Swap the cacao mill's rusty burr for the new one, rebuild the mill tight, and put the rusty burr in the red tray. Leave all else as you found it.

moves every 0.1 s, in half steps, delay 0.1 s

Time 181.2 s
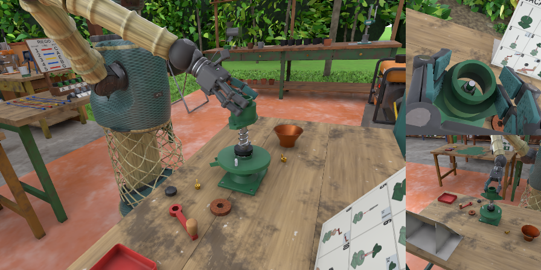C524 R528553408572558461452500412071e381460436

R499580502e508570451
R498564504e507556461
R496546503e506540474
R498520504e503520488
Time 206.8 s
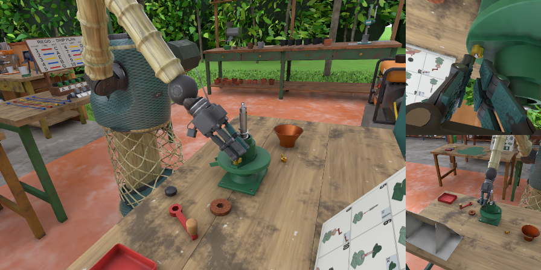C524 R520581395562571466548500588013e419449460

hold
R499482497
R498466495498494504500
R496470498490474517500
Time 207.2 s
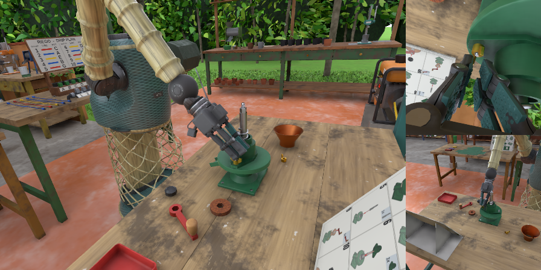C524 R521579395562571466548500588013e418449460

R496484498482452533500
R499492493474440541500
R497494492467432542500
R499494497467432537500
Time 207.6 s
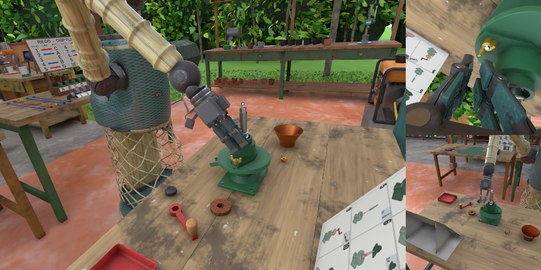C524 R520575394555580475517519597013e401454446

R501494498468432534500
R501498498474434532500
R501500498476434531500
R500498500477434529500e491546463
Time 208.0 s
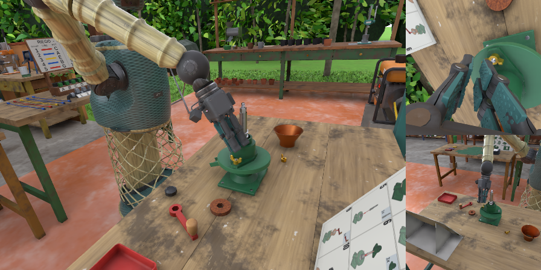C524 R520574393543588481460538583013e393466433

R502498501478432527500
R502498501481426526500
R502500501483420527500
R502500501484416528500
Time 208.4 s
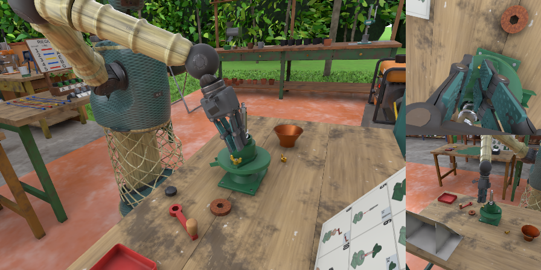C524 R520574393532594486417535543013e392475426

R503502504487414527523e520540481
R503502504491412524500
R503502504491410523500
R505500504494408522500e530534488
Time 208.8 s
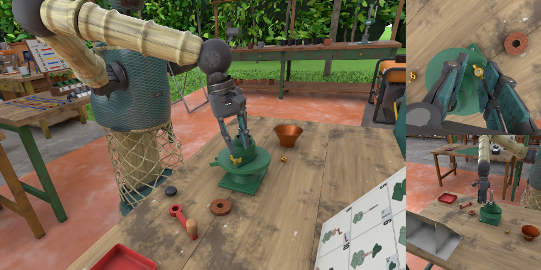C524 R520574393518598495406515470036e398485421

R504502506498408523500
R502504505499418521500
R503504504499436517500
R503498504497460510500e518512500
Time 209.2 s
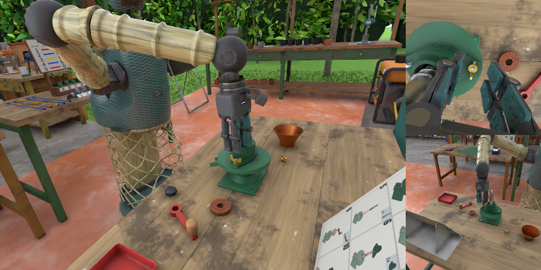C524 R520575394504600500437503422036e404490420

R501500503498484504500
hold
hold
hold
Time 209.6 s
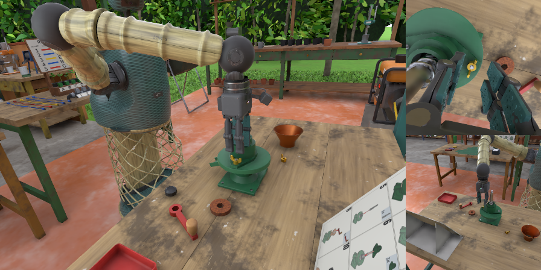C524 R521575394500600500453500412036e406491420

hold
R500498500500500500478
hold
hold
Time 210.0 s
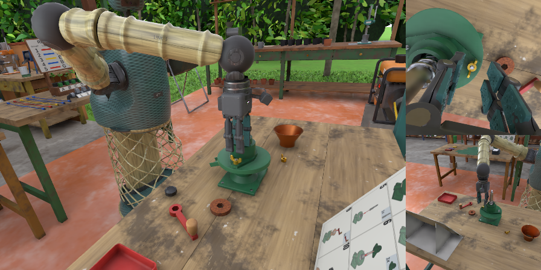C524 R521575394500600500453500412030e406491420

hold
R499504502500504500500
R499520502500516500500
R499536502500526500500
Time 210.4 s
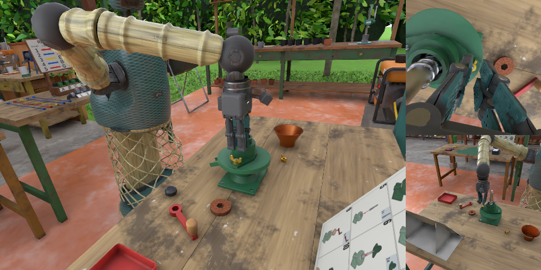C524 R521575394500600500451500413014e406491420

R499542502500522500500
R499536502
R501520503500502500500
hold
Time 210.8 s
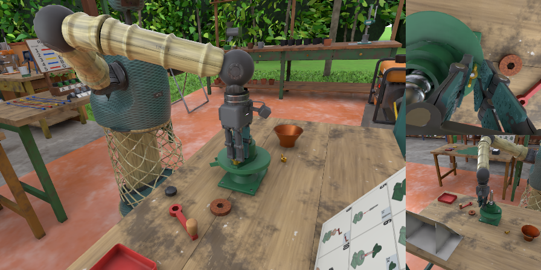C524 R520583394500600500440500420014e407493420

hold
R500498500500500500486
hold
hold
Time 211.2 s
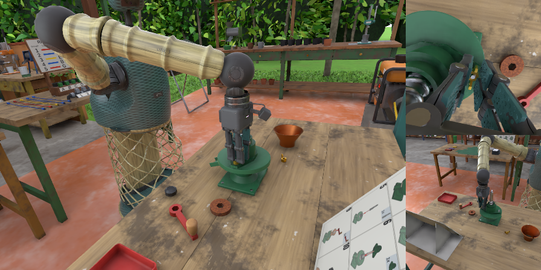C524 R521584395500600500439500420011e408493420

hold
hold
hold
R499500502500540500500
R498500499500580500500e504482511
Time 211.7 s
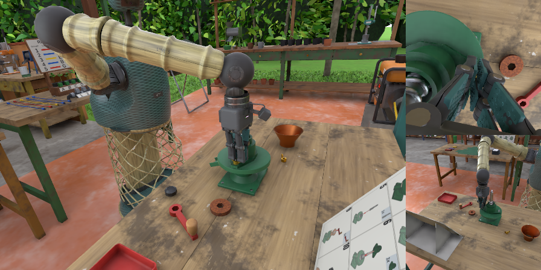C524 R520584394500600500439500420003e408493420

R496500500500590500500
R496500500500592500500
R495500502500594500500
R496502503500594500500e509474518
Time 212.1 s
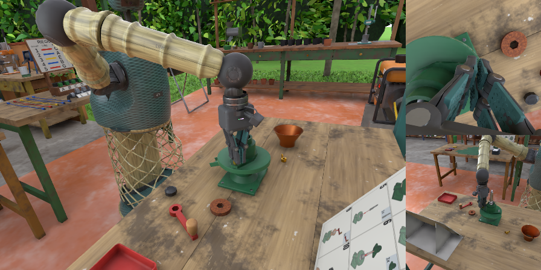C524 R519584394500600500404500473003e409488423

R496502503500594500500
R496502505500586500500
R498502504500556500500
hold
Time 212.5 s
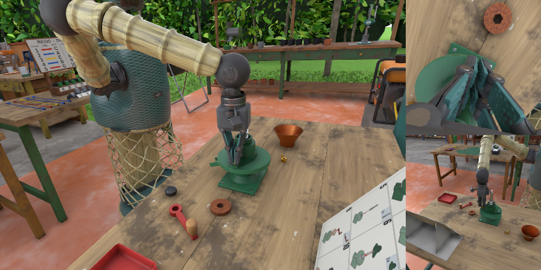C524 R518584394501600500408501539003e411482427

hold
hold
R502500501500500500500
hold
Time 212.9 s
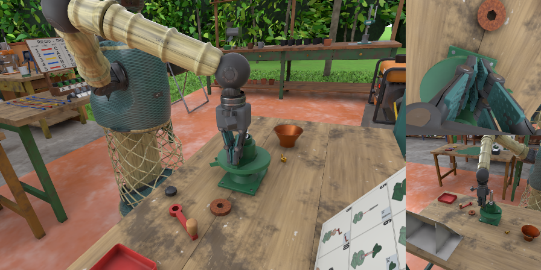C524 R518584394500600499411500546003e411481428

hold
hold
R502500501500502500510
R502500501500502500507
hold
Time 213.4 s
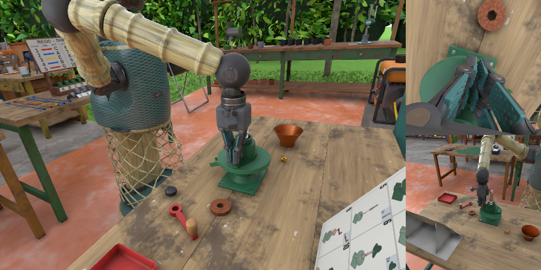C524 R518584394500600500411500545011e412481428

hold
hold
hold
R499478502500504500500
R500454504500508500527
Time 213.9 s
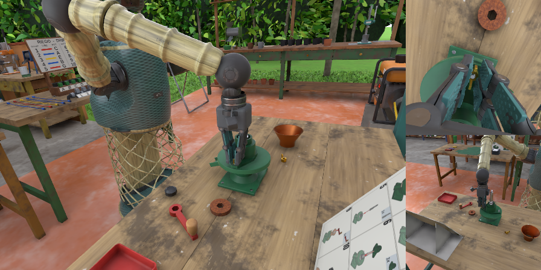C524 R518584394500600500411500546013e412481428

R506424510500512500500
R512404512500518500500
R517384515500526500500e502456532
R520378518502532501500e507456537
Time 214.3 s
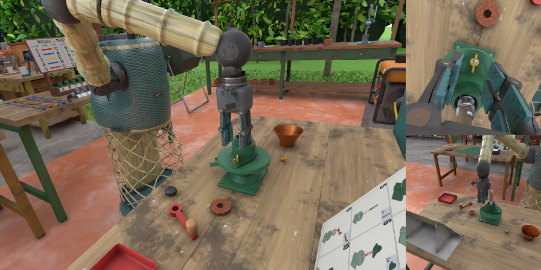C524 R520569395500600500416501554040e411474432

R530388525502546501500e523454544
R541408535500562500500e539456552
R554444544499580502500e556464560
R500500500503502499500
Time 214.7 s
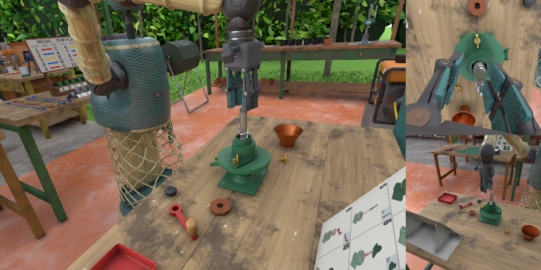C524 R525546400500600499435501576040e414465441

hold
R501500503500500500500
hold
hold
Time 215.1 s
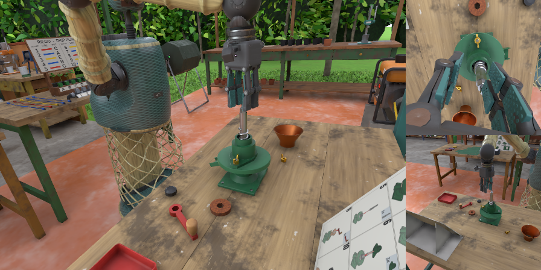C524 R525546400500600500435500576040e414465440

R498482499
R500464500500504500500
R513460511500520500500
R526470524500542500500
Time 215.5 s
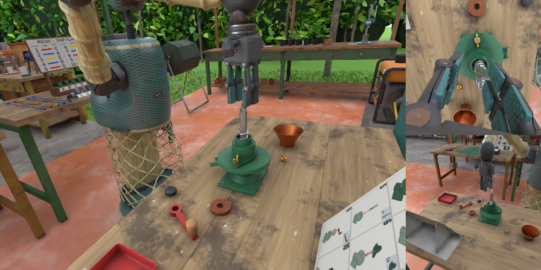C524 R525542399500600500436500577040e414464441

R544494537500568500500
R558518550500590500500e565486549
R566544556500600500500e577494552
R567568554500600500500e583502553
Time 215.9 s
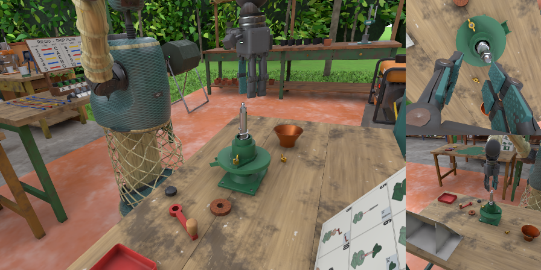C524 R534541407500600500480500598040e424460450

R559588548500590500500e580512547
R551602542500580500500e574522540
R547608540501576498500e574530535
R549608541501576498500e575534538
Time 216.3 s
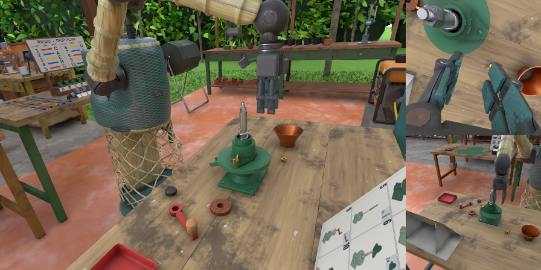C524 R547559418499600500548500588040e442463461

R549608541500576500500e579542540
R549606541498574499500e576546541
R544598537498568499500e568546539
R536586531501560498500e559544535
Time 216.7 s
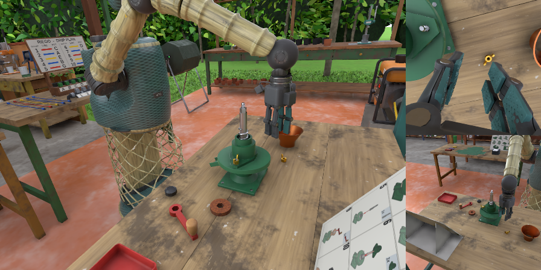C524 R558583427499600500588500547040e459472470

R526564524501544498500e543534525
R517540515498528499500e527522517
R507518508498514499500
hold
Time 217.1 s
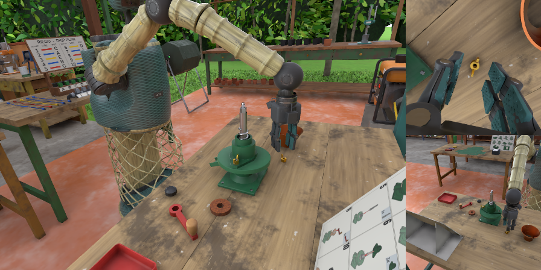C524 R565598432500600500599500513040e469480476

hold
R500518500500500500474
R502534501
R502542501
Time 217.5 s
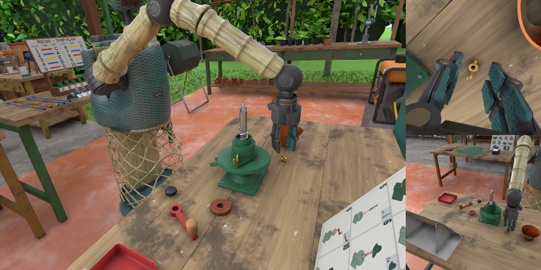C524 R565600432500600500599500511037e470481476

R500534500501498498500
R497518501
R497504501500500500500
hold
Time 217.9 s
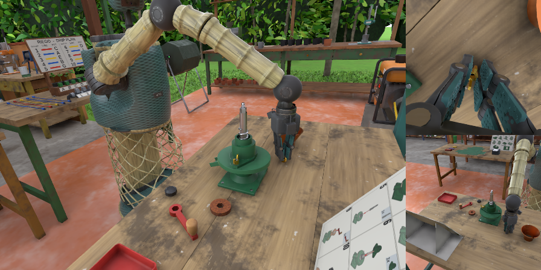C524 R565607432500600500599499512014e472485475

R502500501500500500486
hold
hold
hold
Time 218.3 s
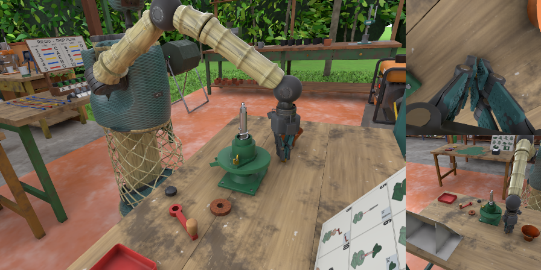C524 R565607433500600500599500512003e472485475

hold
hold
R496480500
R490458497
R472436493
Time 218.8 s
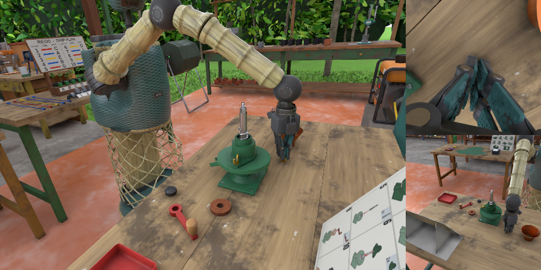C524 R565606432500600500599500512003e471484475

R452420488
R436410485
R425408480
R417422478
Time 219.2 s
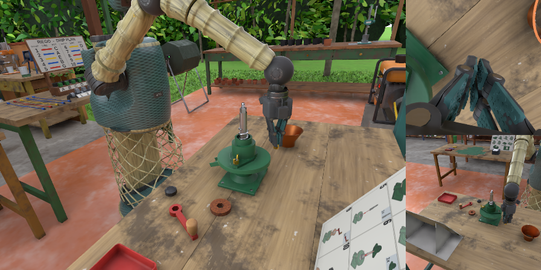C524 R555589430501600500599499512003e462470476

R416440477e426438491
R426466482e441456489
R444488487e462474491
R469510492e486492493
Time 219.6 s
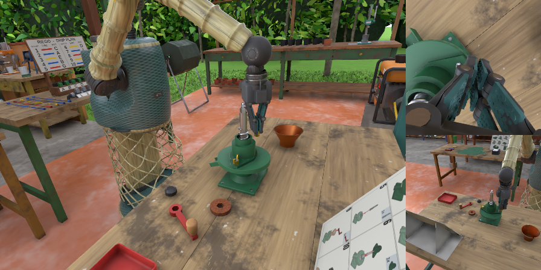C524 R538576426501600500599499512003e446456475

R487520496e501504494
R496516498e504506497
R500504500e501502498
hold
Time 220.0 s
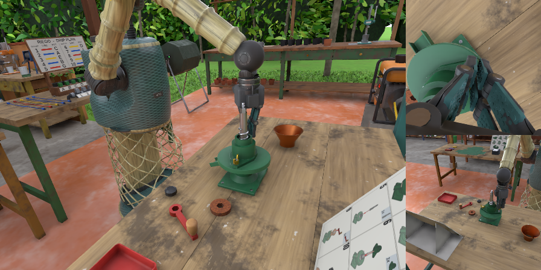C524 R533579424500600501599500512003e445455473

hold
R500502500
R500504500
R499508502
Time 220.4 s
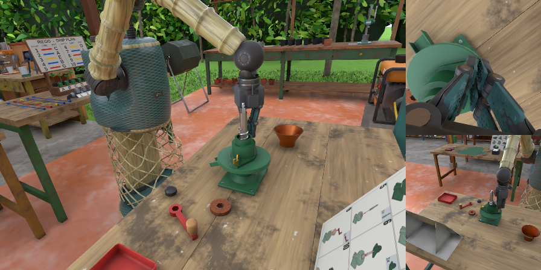C524 R533579424500600500599500512003e445456473

R502506501
R503504499
R500502500
R497502505
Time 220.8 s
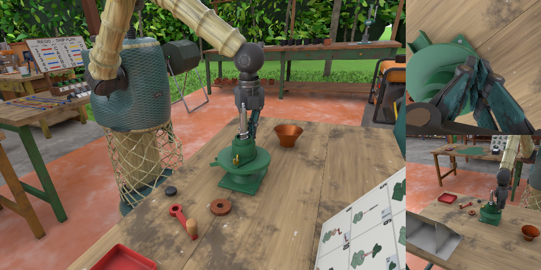C524 R534580424500600500599500512003e445456473

R496500503
R498500499
hold
R502502501
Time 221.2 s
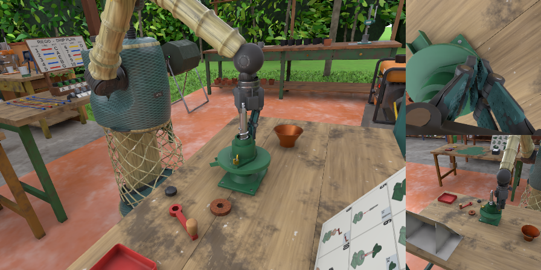C524 R533581424501600500599499512003e445456473

R501506503
R501508503
R500510500
R498510499
